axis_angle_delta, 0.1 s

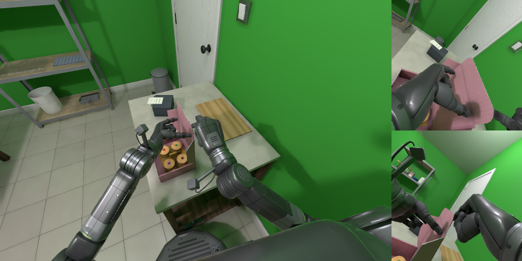R 416 -106 261, 86 14 -50, 49 8 87, 0, tips 21 44 80, 18 47 124, 6 44 74, -10 40 66, -22 38 60. L 478 -69 203, 24 -94 -22, -95 -28 14, 72, tips 15 12 123, 15 -106 123, 6 -44 74, -10 -40 66, -22 -39 60. Base. Head -15 49. Camera 66 -21 648, 64 -17 -75, -25 -97 0

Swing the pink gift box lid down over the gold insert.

right position: -0.2 1.4 -0.6; thumb: 0.0 0.0 0.0; index: 0.0 0.0 0.0; middle: 0.0 0.0 0.0; ring: 0.0 0.0 0.0; little: 0.0 0.0 0.0
left position: 0.0 0.0 -0.5; rotation: 0.69 0.72 0.04 0.1; gripper: 7.2; thumb: 0.0 0.0 0.0; index: 0.0 0.0 0.0; middle: 0.0 0.0 0.0; ring: 0.0 0.0 -0.1; little: 0.0 0.0 0.0
base: 0.0 0.0 0.0
